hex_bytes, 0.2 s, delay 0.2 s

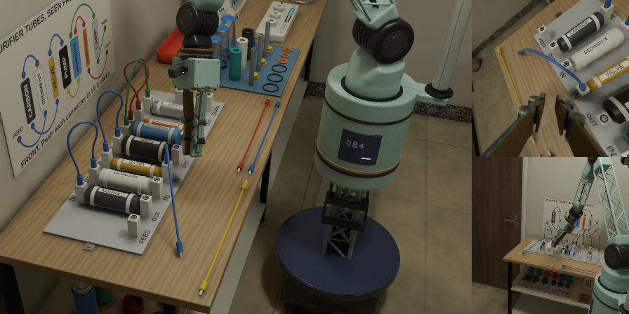R -70 942 1321, 0 89 -45, -57 37 73, 23. Base. Camera 1075, 3 59 81, 100 -5 0

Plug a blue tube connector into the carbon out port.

8436FC8707DD7B3A6BDDC800800800
